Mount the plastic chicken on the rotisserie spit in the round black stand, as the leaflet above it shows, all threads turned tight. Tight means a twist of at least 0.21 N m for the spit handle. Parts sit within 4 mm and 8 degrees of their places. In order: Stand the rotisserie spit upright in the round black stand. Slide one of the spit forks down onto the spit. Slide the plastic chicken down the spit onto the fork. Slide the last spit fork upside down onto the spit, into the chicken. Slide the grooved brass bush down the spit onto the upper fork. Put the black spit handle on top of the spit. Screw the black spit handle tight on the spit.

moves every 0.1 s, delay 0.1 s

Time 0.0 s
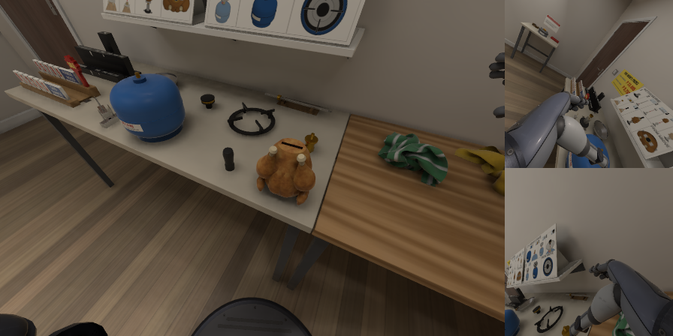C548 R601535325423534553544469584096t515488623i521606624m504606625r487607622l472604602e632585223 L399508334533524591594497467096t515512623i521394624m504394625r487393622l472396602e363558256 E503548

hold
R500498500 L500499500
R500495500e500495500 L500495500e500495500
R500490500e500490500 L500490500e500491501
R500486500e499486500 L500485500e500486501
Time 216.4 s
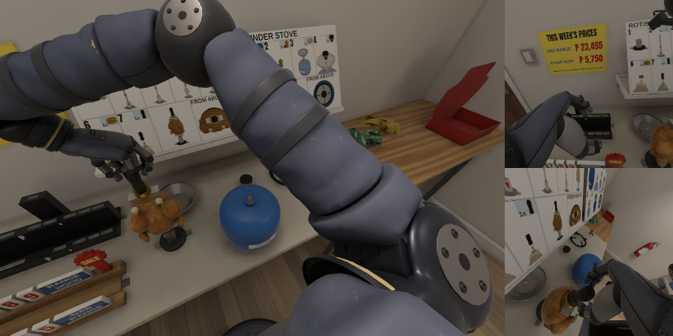C545 R431580328500600500589499545038t515520624i524573626m506573625r490541564l478540559e485515317 L380582289527582550569519430053t515487624i523419625m506419625r490459566l479461560e377569170 E460545

R500486500t500496500i500505500m500504500r500499501l500499501e504504506
R501484502t500496500m500504500e504502505
R502484503i500503500e504496501
R504486506t500496500i500504500m500504500e505491498
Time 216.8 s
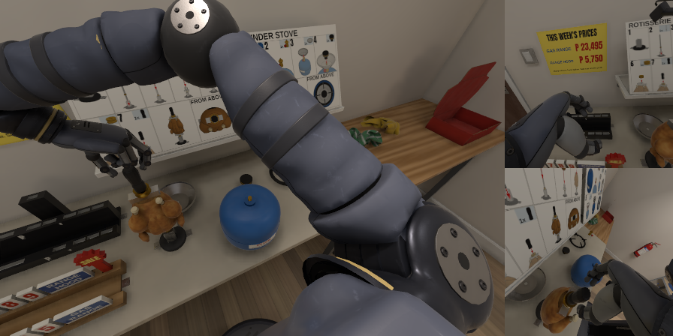C545 R431575328500600500589500545047t515516624i524578626m506578625r490540566l478539560e487515319 L380582289527582550569519430053t515487624i523419625m506419625r490459566l479461560e377569170 E460545

R506487511e508490500
R511490520t500495500i500505500m500505500e512493507
R516493530i500503500m500503500e516495512
R518495535t500494500i500505500m500505500
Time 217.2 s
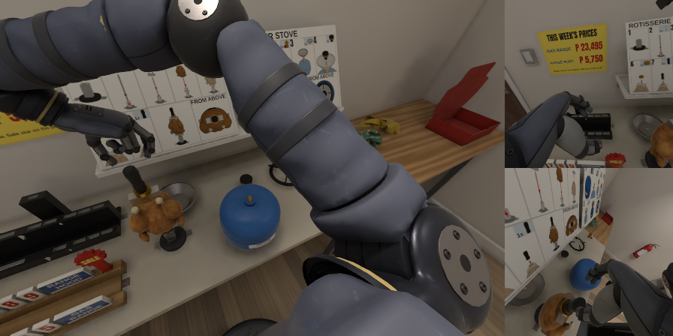C545 R435570335500600501589500545056t515512624i524582626m506582625r490540566l478539560e492512321 L380582289527582550569520430053t515487624i523419625m506419625r490459566l479461560e377569170 E460545

R519495536t500497500i500503500
R519495535t500495500i500506500m500506500
R518495533i500504500m500504500
R514496526t501496500i500504500m500504500
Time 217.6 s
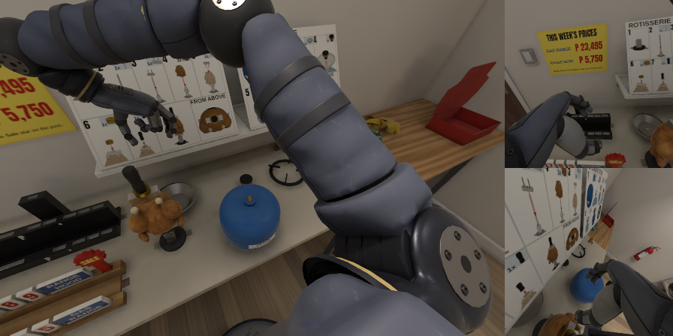C545 R443567350500600500589500545067t514506625i524588626m507588625r490540566l478539560e499512327 L380582289527582550569519430053t515487624i523419625m506419625r490459566l479461560e377569170 E460545

R510497518
R505498510
Rt500499500
hold
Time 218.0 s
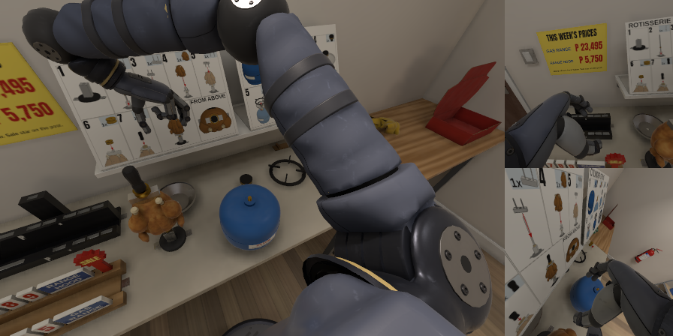C545 R447566356500600500589500545072t515504625i524590626m507591625r490540566l478539560e502512329 L380582289527582550569519430053t515487624i523419625m506419625r490459566l479461560e377569170 E460545

hold
hold
hold
hold
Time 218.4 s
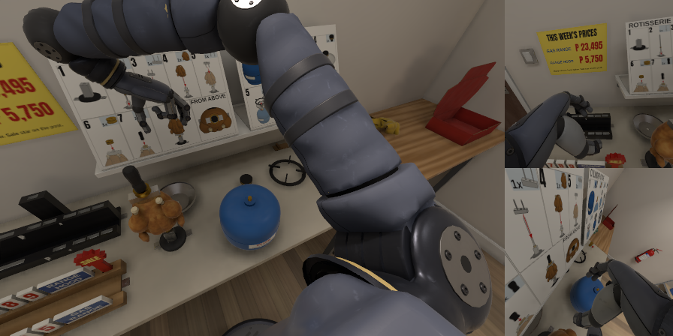C545 R447566356500600500589499545073t515503625i524590626m507591625r490540566l478539560e502512329 L380582289527582550569519430053t515487624i523419625m506419625r490459566l479461560e377569170 E460545

hold
hold
hold
hold
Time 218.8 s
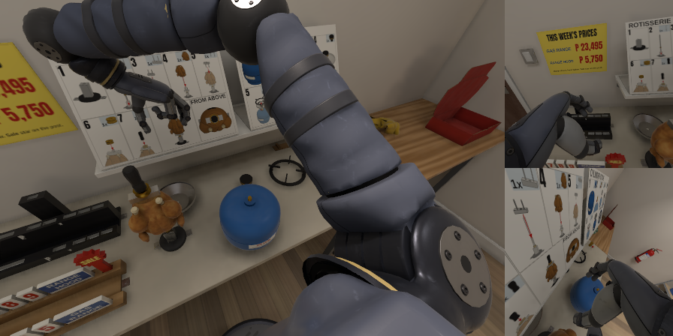C545 R447566356500600500589499545073t515503625i524590626m507591625r490540566l478539560e502512329 L380582289527582550569519430053t515487624i523419625m506419625r490459566l479461560e377569170 E460545

hold
hold
hold
hold
